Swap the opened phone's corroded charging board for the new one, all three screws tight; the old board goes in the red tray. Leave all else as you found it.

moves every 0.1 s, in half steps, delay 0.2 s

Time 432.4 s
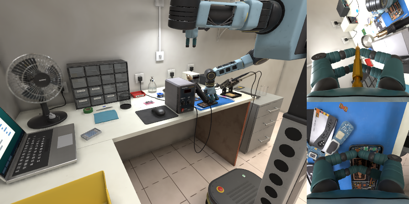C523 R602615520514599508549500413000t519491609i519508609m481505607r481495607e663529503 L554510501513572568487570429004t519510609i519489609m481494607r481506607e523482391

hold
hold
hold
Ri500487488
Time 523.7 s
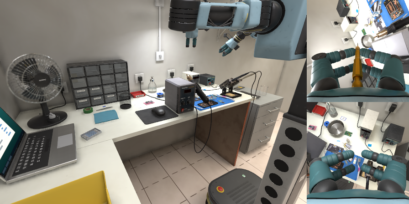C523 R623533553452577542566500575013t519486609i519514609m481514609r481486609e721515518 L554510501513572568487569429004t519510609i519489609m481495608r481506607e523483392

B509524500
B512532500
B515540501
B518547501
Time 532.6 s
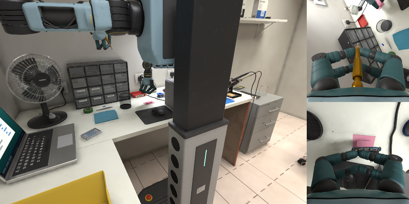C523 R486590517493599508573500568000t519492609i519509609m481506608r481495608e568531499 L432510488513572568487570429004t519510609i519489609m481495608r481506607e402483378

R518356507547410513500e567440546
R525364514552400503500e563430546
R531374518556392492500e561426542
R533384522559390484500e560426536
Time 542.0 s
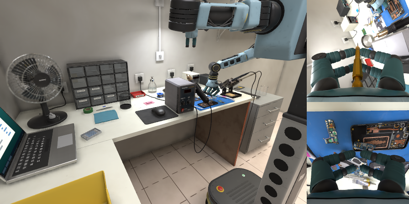C523 R604605526500600500408500462008t519488609i519512609m481512609r481488609e675522518 L554510501513572568487569429004t519510609i519489609m481495608r481506607e523483392

hold
R502500500 Lt500495496i501508494
hold
hold
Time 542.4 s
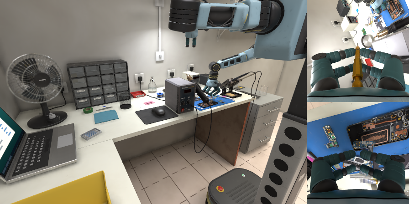C523 R604605526500600500403500474008t519488609i519512609m481512609r481488609e676522518 L554510501512572568487569429004t519510609i519489609m481495608r481506607e523483392

R502518498514500505500
R502536496527498508500
R502546496531498508500
R502542496527498508500
R502532498
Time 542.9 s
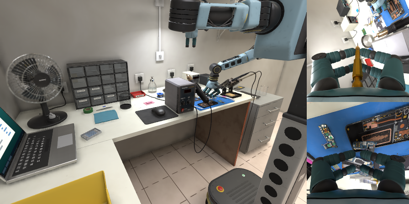C523 R604608526498600507403500474008t519488609i519512609m481512609r481488609e676523517 L554510501513572568487569429004t519510609i519489609m481495608r481506607e523483392

R502524500
R502514502
hold
hold
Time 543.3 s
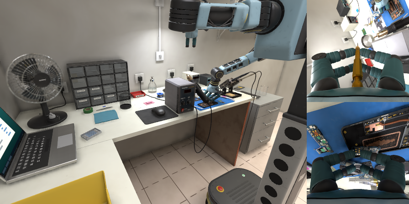C523 R604613526496599516404500473008t519488609i519512609m481512609r481488609e676526515 L554510501512572568487569429004t519510609i519489609m481495608r481506607e523483392

Ri500501501
hold
Ri500502502
Rt500499500
hold
Rt500505500i500497502m500495500r500505500
Rt500505500i500496501
Rt500505500m500495500r500505500
Rt500499500i500496501m500495500r500505500
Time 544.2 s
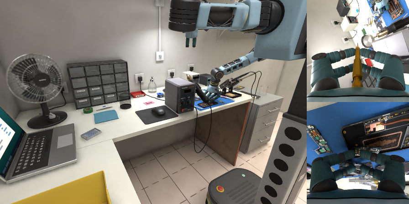C523 R604614527495599516404500473006t519489609i519511608m481511609r481488609e676526515 L554510501512572568487570429004t519510609i519489609m481495608r481506607e523483392

Rt500502499i500498499m500498499r500502499
Rt500505496i500494495m500494495r500506495
R502502500t500508494i500490491m500491491r500509491
Rt500508494i500488491m500490491r500510491
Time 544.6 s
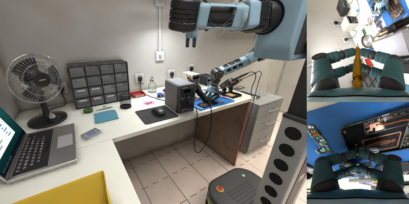C523 R604614527496599516404500473000t519492609i519508609m481506608r481494608e676526515 L554510501512572568487570429004t519510609i519489609m481495608r481506607e523483392

Rt500508494i500488491
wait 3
R502496500
R502492500
R502486498498500500500
R502480498492500499500
R504474498480500493500
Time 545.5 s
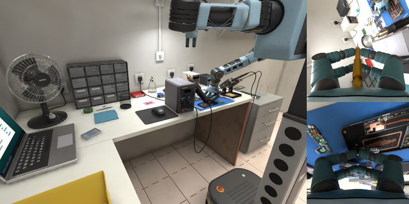C523 R604613527496599516404500473000t519492609i519508609m481505607r481495607e676526515 L554510501512572568487569429004t519510609i519489609m481495608r481506607e523483392

R504470500469500490500
R502476500471500492500
hold
hold
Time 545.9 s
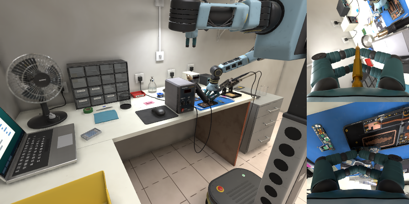C523 R604610526498600508404500473000t519492608i519509609m481505607r481495607e675524516 L554510501512572568487570429004t519510609i519489609m481495608r481506607e523483392

Rt500507496i500486488
hold
hold
R502498498500490500500
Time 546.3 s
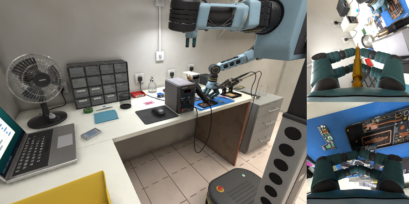C523 R604608526500600500404500473000t519494607i519509610m481505607r481495607e674524516 L554510501512572568487569429004t519510609i519489609m481495608r481506607e523483392

R500498498500478500500t500505497i500486486
R496496496500458500500
R494496494500438500500
R491496493500420500500e484486503
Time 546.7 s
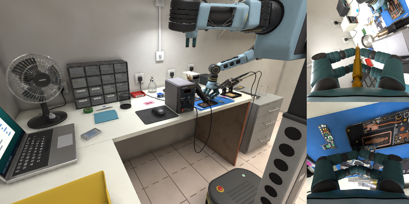C523 R604608526500600500406500467000t519494607i519509610m481505607r481495607e674523516 L554510501512572568487569429004t519510609i519489609m481495608r481506607e523483392

R491496493500406500500e482484503
R491496491498398500500e482484503
R493496488498392500500e484486501
R495498484500390500500
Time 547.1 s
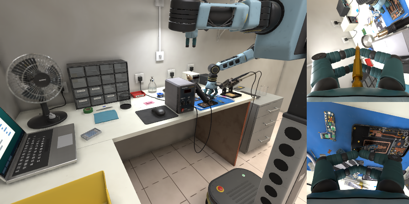C523 R602608525500600500428500430000t519494607i519509610m481505607r481495607e672521517 L554510501512572568487570429004t519510609i519489609m481495608r481506607e523483392

R499500484500390500500t500504498
R499500484500390500500
R503502484500394500500
R503502486500402500500
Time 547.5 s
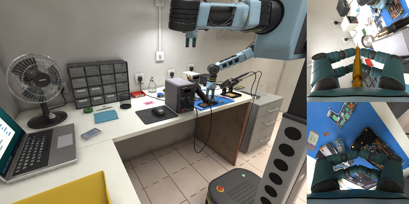C523 R601608523500600500473500404000t519494607i519509610m481505607r481495607e670520517 L554510501512572568487569429004t519510609i519489609m481495608r481506607e523483392

R505502486500412500500
R505502490500430500500t500507495i500492495m500490493r500510493
R505500492500448500500
R506500496500470500500
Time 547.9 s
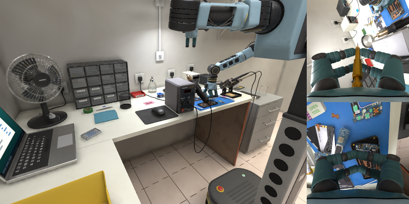C523 R601608521500600500533500406000t519494608i519504605m481505607r481495607e670519517 L554510501512572568487569429004t519510609i519489609m481495608r481506607e523483392

Rt500507495i500491494
hold
R502500498500498502500
Rt500504497i500495497m500494496r500506496
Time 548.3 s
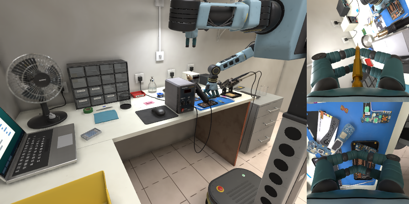C523 R602609520501600500549500413000t519494608i519505607m481505607r481495607e670519517 L554510501512572568487569429004t519510609i519489609m481495608r481506607e523483392

Rt500500499i500501500m500499499r500501499
R504498500t500499500i500502501m500501500r500499500
hold
hold
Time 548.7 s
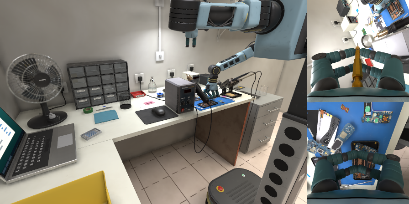C523 R602609520500600500550500413000t519494608i519506607m481506608r481494608e670519517 L554510501512572568487569429004t519510609i519489609m481495608r481506607e523483392

hold
R502504500496514498500m500500499
R500510500492528499500t500498500i500503501m500503500r500498500e490504493
R500514498490540499500t500495501i500505502m500505501r500495501
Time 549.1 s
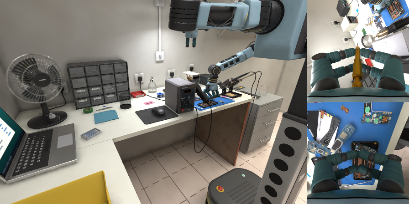C523 R602609520500600500549500413000t519493608i519507608m481507608r481493608e671519518 L554510501512572568487569429004t519510609i519489609m481495608r481506607e523483392

R500516500490544499500t500494500i500506501m500506501r500494501
R500516498490544499500i500504501m500504501
R502516498492540499500t500498500r500498500
R502516498494528500500
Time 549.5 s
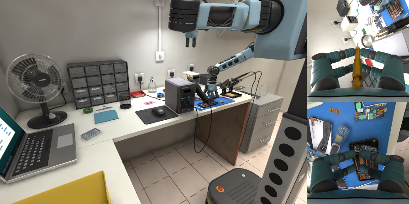C523 R602611520501600494528494404009t519487609i519512609m481512609r481488609e669521516 L554510501512572568487569429004t519510609i519489609m481495608r481506607e523483392

R502516498496518500500t500501500
R502514498t500501500m500499500r500501500
R502512498
R502508500
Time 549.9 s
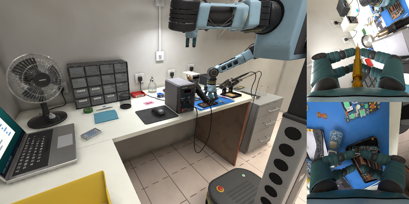C523 R601614520500600491515491402009t519487609i519512609m481513609r481487609e669522515 L554510501512572568487569429004t519510609i519489609m481495608r481506607e523483392

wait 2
Ri500499500r500499502
hold
R504502498r500498502
R504502498500500504500
R504500498499502512500r500498503
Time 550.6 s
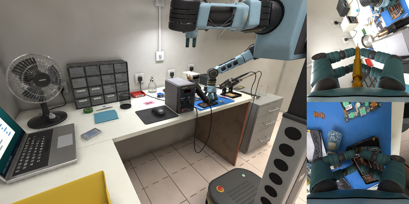C523 R601615520499600491514491401008t519488609i519512609m481512609r481489608e668523514 L554510501512572568487569429004t519510609i519489609m481495608r481506607e523483392

R504498498497502514500i500501500r500497503
R504500500
R504502500498500506500i500501501
Ri500501501r500498502
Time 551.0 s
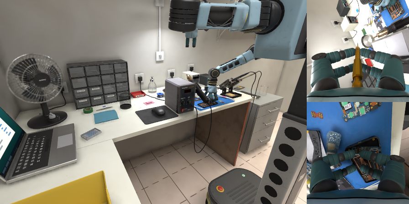C523 R601615520494599490514491401007t519488609i519511608m481512609r481488609e671523515 L554510501513572568487570429004t519510609i519489609m481495608r481506607e523483392

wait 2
Ri500502502
Rt500500501
Rt500505500i500496501m500495500r500504501
Rr500505500
Rt500505500m500495500r500505500
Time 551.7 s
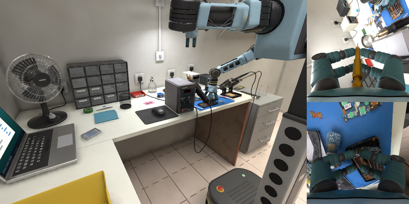C523 R601615520493599490514491401007t519488609i519511608m481512609r481488609e672523515 L554510501512572568487570429004t519510609i519489609m481495608r481506607e523483392

Rt500498500i500495500m500495500r500506499
Rt500500501i500499500m500499500r500501499
Rt500502499i500498498m500498498r500502498
Rt500504498i500496497m500496496r500504496
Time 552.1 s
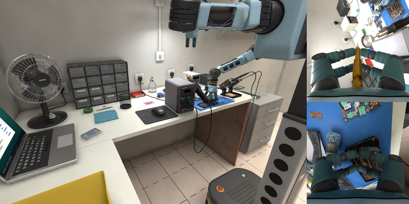C523 R601615520493599490514491401001t519491609i519508609m481506610r481493610e672523515 L554510501512572568487570429004t519510609i519489609m481495608r481506607e523483392

Rt500504497i500494496m500494495r500506495
Rm500495496
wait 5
R504500500
R502496500
R502494500
R502492500500496500500
R502492500502488500500
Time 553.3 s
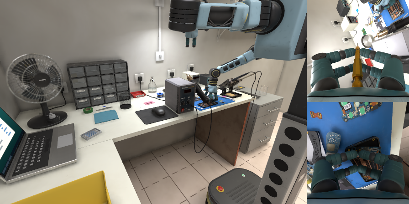C523 R601615520493599490514491401000t519492608i519509609m481506608r481494608e672523515 L554510501513572568487569429004t519510609i519489609m481495608r481506607e523483392

R502492498502480498500
R502494498502470498500
R502494500502464498500
R502498500502460498500
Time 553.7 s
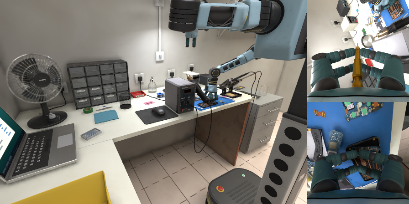C523 R601613520494599490521492403000t519492608i519509609m481506608r481494608e671523516 L554510501512572568487570429004t519510609i519489609m481495608r481506607e523483392

R502498500504460498500
R504500498504466498500
R504498500502474498500
R504500500502484498500
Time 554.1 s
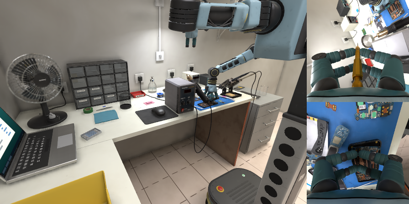C523 R601613520497600490541492409000t519492608i519509609m481506608r481494608e670522515 L554510501512572568487569429004t519510609i519489609m481495608r481506607e523483392

hold
hold
hold
hold
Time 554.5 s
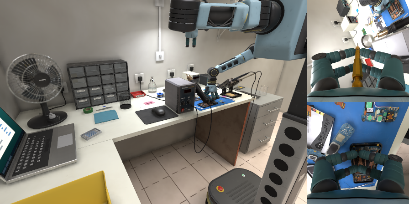C523 R602613520499600491549493413000t519492608i519509609m481506608r481494608e669522515 L554510501512572568487569429004t519510609i519489609m481495608r481506607e523483392

R502500498
R502502498
R504504498
R504506500
Rt500503499i500493495
R502502500
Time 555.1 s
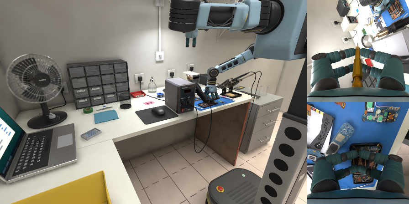C523 R602614520500600491549493413000t519492608i519509609m481506608r481494608e669522514 L554510501512572568487569429004t519510609i519489609m481495608r481506607e523483392

hold
R502500498
Rt500504498
hold
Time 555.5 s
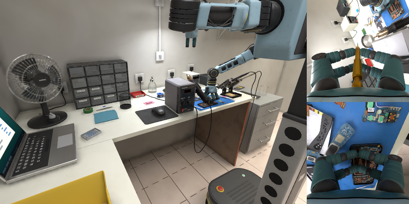C523 R602614520500600491549493413000t519492609i519508609m481506608r481494608e668522514 L554510501512572568487569429004t519510609i519489609m481495608r481506607e523483392

hold
hold
R502502500
hold
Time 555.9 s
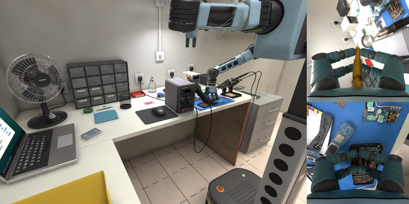C523 R602615520500600491549493413000t519492609i519509609m481506608r481494608e668522514 L554510501512572568487569429004t519510609i519489609m481495608r481506607e523483392

hold
R502502498
hold
hold
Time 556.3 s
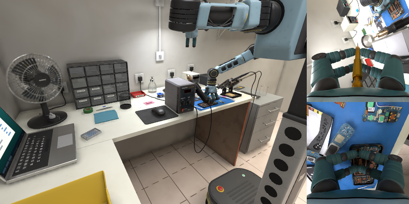C523 R602615520500600491549493413000t519492609i519509609m481506608r481494608e668523514 L554510501512572568487570429004t519510609i519489609m481495608r481506607e523483392

R502498500
hold
hold
hold
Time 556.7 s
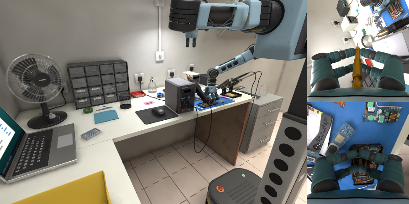C523 R602615520500600491549493413000t519492609i519509609m481506608r481494608e668523514 L554510501513572568487569429004t519510609i519489609m481495608r481506607e523483392

Rt500503498i500494495m500496497r500504497
Rt500501499i500497498m500498499r500502499
Rt500499500i500501500m500501500r500499500
Rt500497500i500503500m500504500r500496500
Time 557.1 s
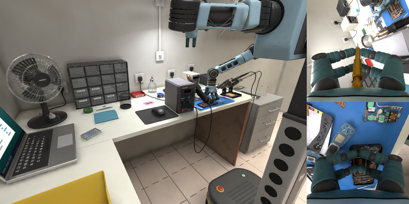C523 R601615520499600491549493413000t519492609i519509610m481506608r481494608e668523514 L554510501512572568487569429004t519510609i519489609m481495608r481506607e523483392

Rt500495500i500505500m500506500r500495500
Rt500494500i500505500m500507500r500494500
Rt500494501
Rt500495501m500503501
Rt500496501i500502500
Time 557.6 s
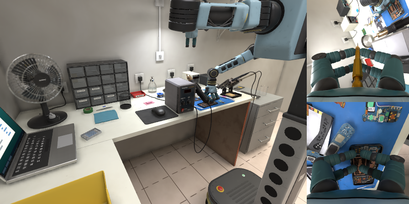C523 R601615520500600491549493413008t519489608i519512609m481511608r481489608e668522514 L554510501512572568487570429004t519510609i519489609m481495608r481506607e523483392

Rr500499500
Rm500501500
Rt500498502
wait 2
R502500500
R502494498t500498502
R504484498502498500500i500499500
R504470500506498500500t500499502
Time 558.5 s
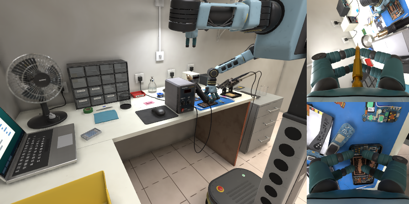C523 R602614520500600492549493413014t519485608i519515609m481514609r481486609e668522514 L554510501512572568487570429004t519510609i519489609m481495608r481506607e523483392

R504454500512498499500t500501500
R504446500516500499500t500502499
R502456500
R502474500508500499500
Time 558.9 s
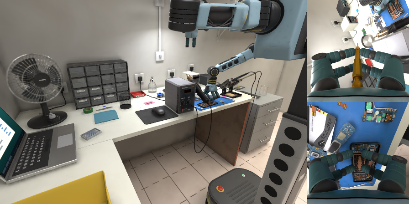C523 R602611520500600494549495413014t519484610i519514609m481514609r481486609e670521516 L554510501513572568487569429004t519510609i519489609m481495608r481506607e523483392

hold
hold
hold
hold
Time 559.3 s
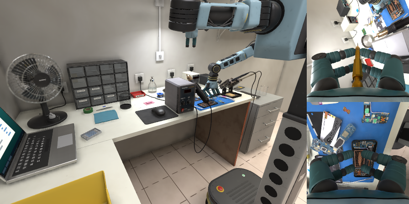C523 R602605520500600500549500413013t519485609i519514609m481514609r481486609e671518519 L554510501513572568487569429004t519510609i519489609m481495608r481506607e523483392

Rt500498503i500502503m500502503r500498503
Rt500488514i500513514m500512514r500488514
Rt500471521i500532522m500531522r500468522
Rt500458519i500544520m500544520r500456520
Rt500463510i500540511m500540511r500460511
Rt500478502i500524503m500524503r500476503
